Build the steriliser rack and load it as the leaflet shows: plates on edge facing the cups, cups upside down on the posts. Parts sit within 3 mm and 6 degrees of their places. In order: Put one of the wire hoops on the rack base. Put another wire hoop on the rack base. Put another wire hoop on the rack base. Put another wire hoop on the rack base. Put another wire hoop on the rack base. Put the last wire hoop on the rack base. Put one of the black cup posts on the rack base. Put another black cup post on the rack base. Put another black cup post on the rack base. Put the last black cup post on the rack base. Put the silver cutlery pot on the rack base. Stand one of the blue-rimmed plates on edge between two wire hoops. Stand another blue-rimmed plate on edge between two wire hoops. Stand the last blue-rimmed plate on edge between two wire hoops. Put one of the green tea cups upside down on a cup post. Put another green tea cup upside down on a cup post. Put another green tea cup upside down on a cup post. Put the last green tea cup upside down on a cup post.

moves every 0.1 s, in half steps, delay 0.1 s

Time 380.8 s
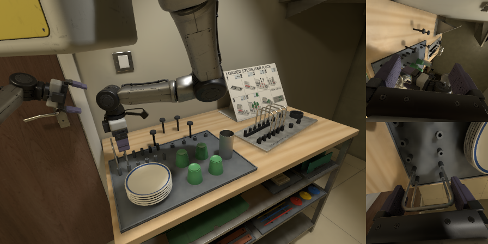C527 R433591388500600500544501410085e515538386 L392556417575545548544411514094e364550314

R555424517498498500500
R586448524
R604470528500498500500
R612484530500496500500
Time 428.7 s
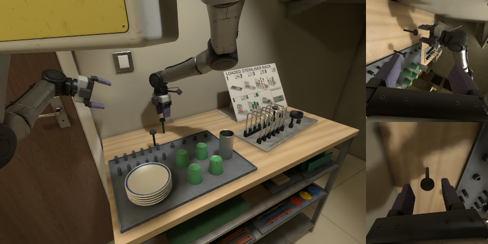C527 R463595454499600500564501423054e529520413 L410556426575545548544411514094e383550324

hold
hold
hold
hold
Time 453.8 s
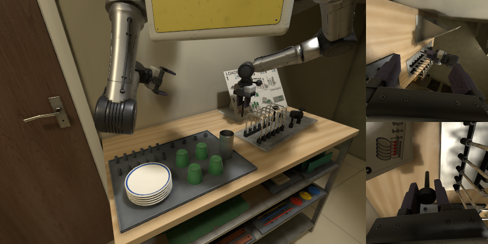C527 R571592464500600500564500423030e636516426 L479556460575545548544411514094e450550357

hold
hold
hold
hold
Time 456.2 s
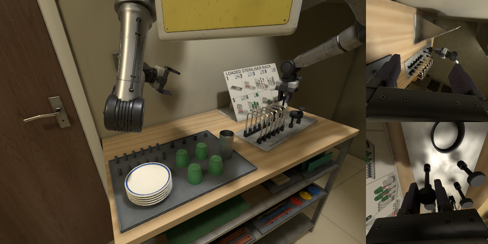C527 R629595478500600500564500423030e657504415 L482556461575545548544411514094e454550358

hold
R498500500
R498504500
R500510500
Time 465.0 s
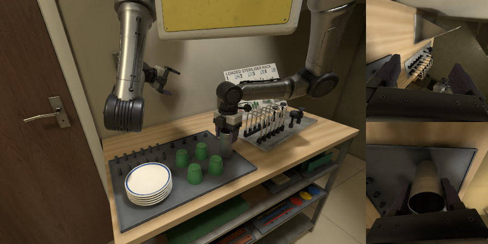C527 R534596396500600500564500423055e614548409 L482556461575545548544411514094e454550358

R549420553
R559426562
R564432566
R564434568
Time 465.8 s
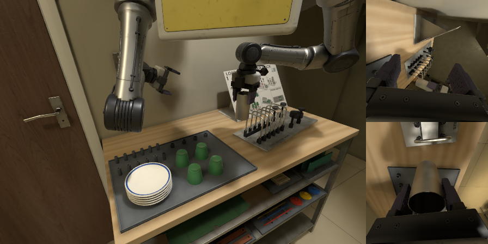C527 R556567419500600500564500423055e637527420 L482556461575545548544411514094e454550358

R583482576
R588494574
R588500570
R590500566
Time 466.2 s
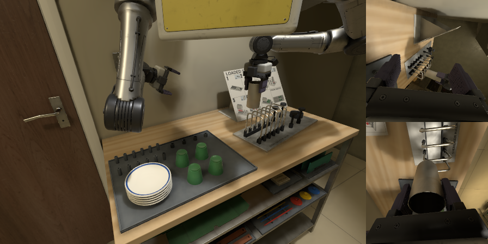C527 R572562435500600500564500423055e652512416 L482556461575545548544411514094e454550358

R595498565
R597500563
R597500563
R595502561e526460476
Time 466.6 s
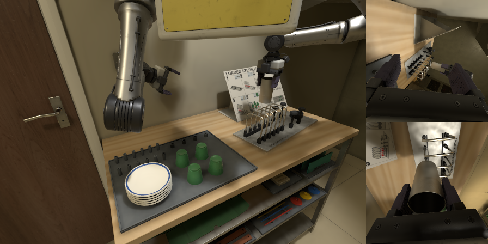C527 R591562448500600500564500423055e661502409 L482556461575545548544411514094e454550358

R597506559
R599512555
R600520549
R598526545
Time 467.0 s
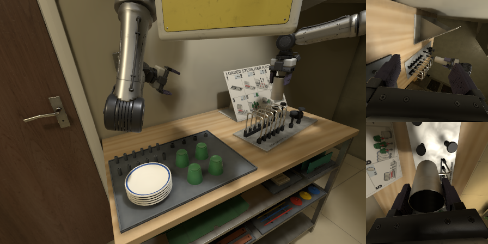C527 R611564460500600500564500423055e666496404 L482556461575545548544411514094e454550358

R599532543
R599536543
R595544541
R589554538
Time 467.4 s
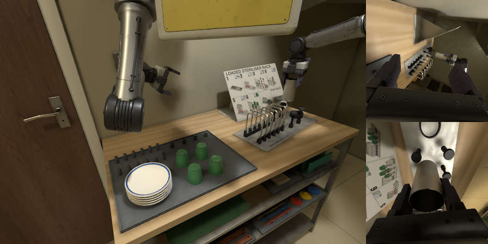C527 R631570470500600500564500423055e667495402 L482556461575545548544411514094e454550358

R579568533
R568574528
R543570518
R519558510
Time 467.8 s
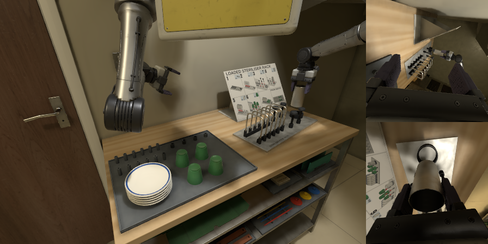C527 R648583477500600500564500423055e664500406 L482556461575545548544411514094e454550358

R504534502
R500512500
R500500500
Re502494504
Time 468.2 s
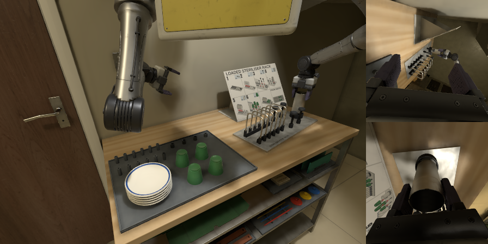C527 R651591478500600500564500423055e661504408 L482556461575545548544411514094e454550358

hold
hold
hold
R502502502
R502508504
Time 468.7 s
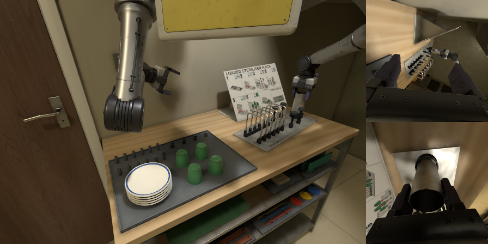C527 R651591478500600500564500423055e661503408 L482556461575545548544411514094e454550358

R502510502
R500510500
R500510500
R500512500
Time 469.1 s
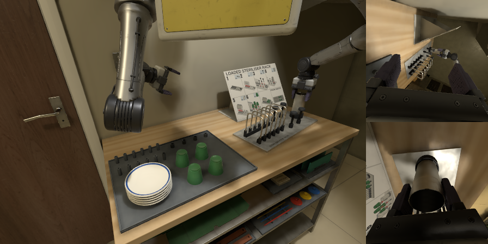C527 R651593478500600500564500423055e660504409 L482556461575545548544411514094e454550358

R500512500
R500510500
R500510500
R500510500
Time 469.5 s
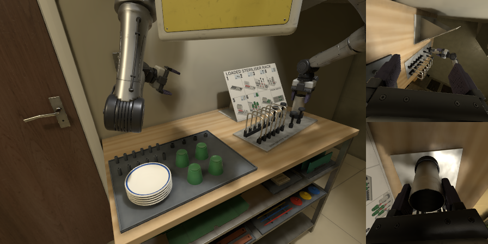C527 R651595478500600500564500423055e659506410 L482556461575545548544411514094e454550358

R500510500
R500510500
R500510502
R500510500
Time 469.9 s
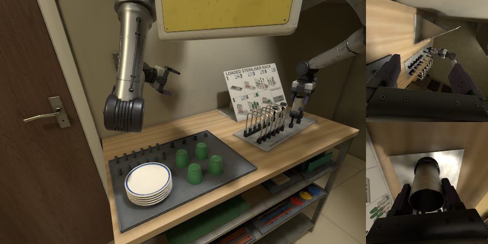C527 R651598478500600500564500423055e659507410 L482556461575545548544411514094e454550358

R500506500
hold
hold
R500502500500500500524
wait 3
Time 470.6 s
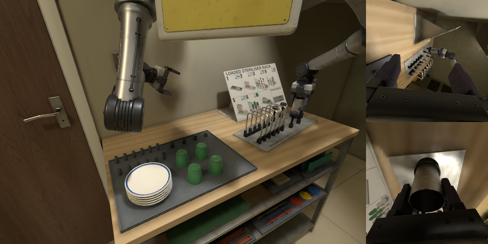C527 R651599478500600500564500423055e658507410 L482556461575545548544411514094e454550358

hold
hold
hold
hold
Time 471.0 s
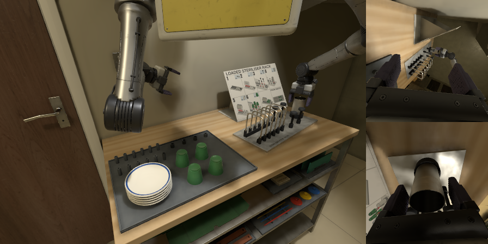C527 R651599478500600500564500423079e658508410 L482556461575545548544411514094e454550358

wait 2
R500496500e500494500 L500496500e500494500
R500482500e500480500 L500482500e500480500
R502464500e500464500 L500464500e500464500
R502454500e502454500 L500454500e500456500
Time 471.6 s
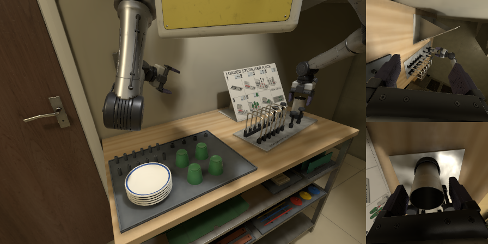C527 R651597478500600500564500423079e658506411 L482554461575545548544411514094e454549358

R500454500e500454500 L500454500e500456500
R498464500e498462502 L500466500e500460500
R500482500 L500482500e500476500
hold
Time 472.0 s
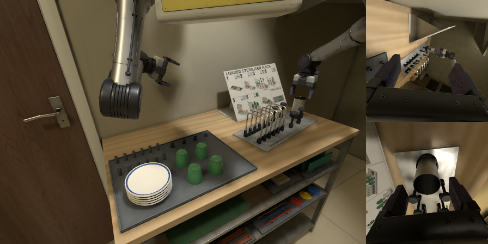C527 R651588478500600500564500423079e658497410 L482546461575545548544411514094e454540358

hold
R500498500
hold
R498498498500500500460
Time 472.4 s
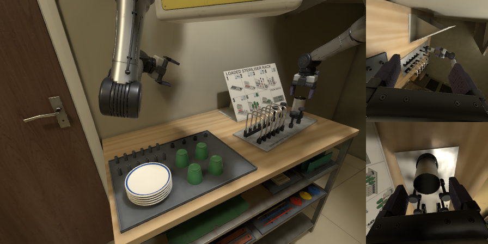C527 R651588478500600500564500423079e658496411 L482545461575545548544411514094e454539358

R485492487502504500460
R468486473506508503460
R448486453512512503460
R432490436514516503460
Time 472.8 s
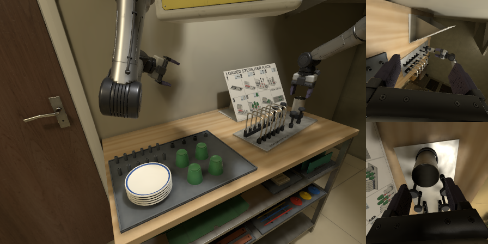C527 R647586475499600503561503421062e660495408 L482545461575545548544411514094e454539358

R418494426516518503461
R416494426516518503500
R416494426516520503500
R418494426516520503500
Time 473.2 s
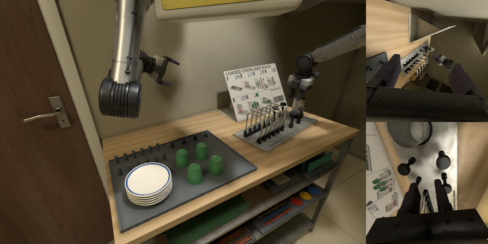C527 R631585460499599514551513415026e665494395 L482545461575545548544411514094e454539358

R416496426516520503500
R418496426516520503500
R418500426516520503500
R418502426516520503500
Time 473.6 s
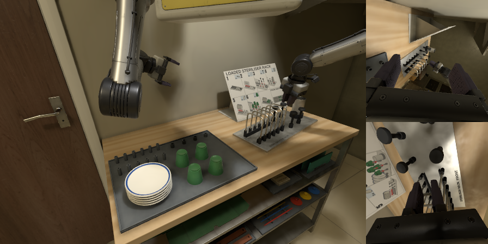C527 R614583445499597525538524410018e666497385 L482545461575545548544411514094e454539358

R418504428516520503500
R420504430516518503500
R435504440514516503500
R450504455512512503500
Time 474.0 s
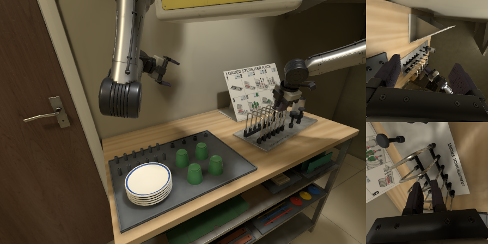C527 R598584430501593536525535410018e662506377 L482545461575545548544411514094e454539358

R474502476
R489500491502502500500
hold
hold
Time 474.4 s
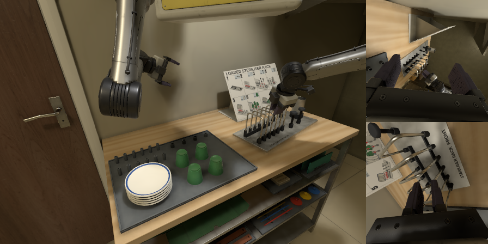C527 R593584425502592540521538410018e659510373 L482545461575545548544411514094e454539358

B500501500
B497504500
B491511500
B483519500
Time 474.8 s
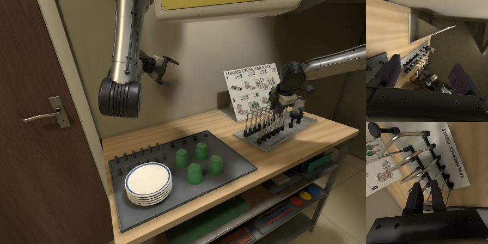C527 R592584425502592540521538410018e659510373 L481545461575545548544411514094e454539358

B476528500
B470536500
B465542500
B460547500
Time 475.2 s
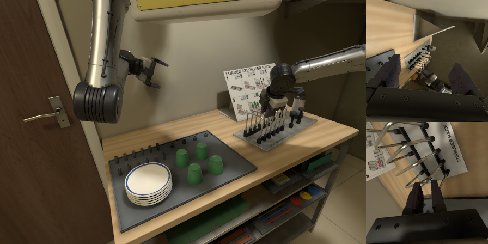C527 R578584418502592540521538410018e646510367 L467545454575545548544411514094e441539352

B456551500
B454553500
B454554500
B454554500
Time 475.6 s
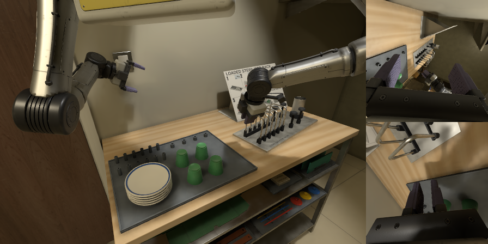C527 R553584406502592539521538410018e623510355 L442545441575545548544411514094e418539340

B455553500
B458549500
B462544500
B467539500
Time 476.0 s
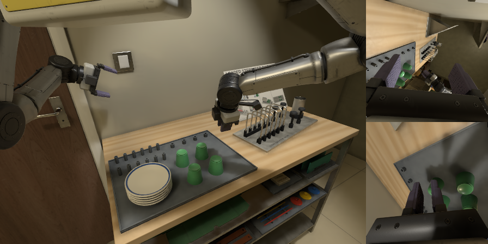C527 R528584394502592539521538410018e597510343 L417545429575545548544411514094e392539328

R504500500 B473533500
B479525500
B486516500
B493507500
